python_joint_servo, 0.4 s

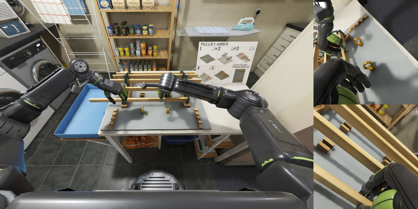R joints 74 21 -81 94 42 -82 72, 544 -27 76, -3 -1 -100, 100 2 -3, 8, tips 15 34 125, 21 58 126, 4 58 126, -13 57 122, -27 54 109. L joints 65 52 -57 92 105 -80 -55, 474 208 123, 0 -1 -100, -1 100 -1, 32, tips 14 -24 125, 21 -70 126, 4 -71 126, -13 -71 121, -28 -73 110. Torso joints 402. Base. Head 0 50. Camera 101 1 547, 64 0 -77, 0 -100 0
right.servo_j([1.295, 0.368, -1.420, 1.646, 0.732, -1.436, 1.250])
right.gripper.move(0.008)
right.move_thumb(0.015, 0.034, 0.125)
right.move_index(0.021, 0.058, 0.126)
right.move_middle(0.004, 0.058, 0.126)
right.move_ring(-0.013, 0.057, 0.122)
right.move_little(-0.027, 0.054, 0.109)
left.servo_j([1.133, 0.901, -1.002, 1.601, 1.831, -1.401, -0.952])
left.gripper.move(0.032)
left.move_thumb(0.014, -0.024, 0.125)
left.move_index(0.021, -0.070, 0.126)
left.move_middle(0.004, -0.071, 0.126)
left.move_ring(-0.013, -0.071, 0.121)
left.move_little(-0.028, -0.073, 0.110)
torso.move(0.402)
base.move(0.000, 0.000, 0.000)
head.move(-0.001, 0.870)

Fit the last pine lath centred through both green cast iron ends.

right.servo_j([1.288, 0.417, -1.412, 1.674, 0.736, -1.426, 1.233])
right.gripper.move(0.000)
right.move_thumb(0.016, 0.049, 0.120)
right.move_index(0.021, 0.051, 0.124)
right.move_middle(0.004, 0.054, 0.124)
right.move_ring(-0.013, 0.054, 0.121)
left.servo_j([1.134, 0.900, -1.003, 1.601, 1.830, -1.400, -0.951])
left.move_thumb(0.015, -0.024, 0.125)
